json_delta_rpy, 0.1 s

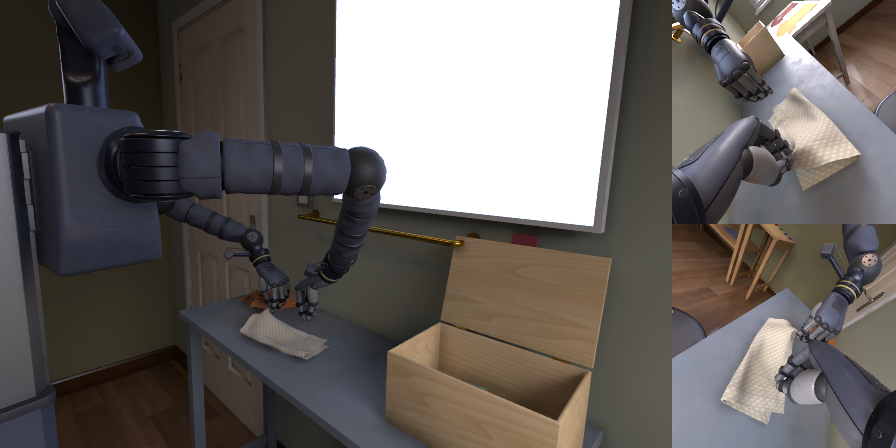R 500 -129 94, 0 3 -100, 1 100 3, 0, tips 15 47 123, 21 54 126, 4 51 125, -13 51 122, -28 53 109. L 522 44 70, 0 -3 -100, 2 100 -3, 0, tips 16 -44 122, 21 -57 125, 4 -52 123, -13 -51 122, -28 -53 109. Camera -224 -815 506, 77 62 -15, 63 -77 1

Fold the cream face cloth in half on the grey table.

{"right": {"position": {"x": 3.6, "y": 1.7, "z": -2.1}, "rotation": {"roll": 0.0, "pitch": 0.0, "yaw": 0.5}, "grip": 0.02, "thumb": {"thumb_x": -1.0, "thumb_y": -12.6, "thumb_z": 2.0}, "index": {"index_x": 0.1, "index_y": 8.4, "index_z": 1.3}, "middle": {"middle_x": 0.0, "middle_y": 7.1, "middle_z": 1.1}, "ring": {"ring_x": 0.0, "ring_y": 4.2, "ring_z": 0.0}, "little": {"little_x": 0.0, "little_y": 3.2, "little_z": 0.0}}, "left": {"position": {"x": 0.8, "y": -0.6, "z": -1.0}}}
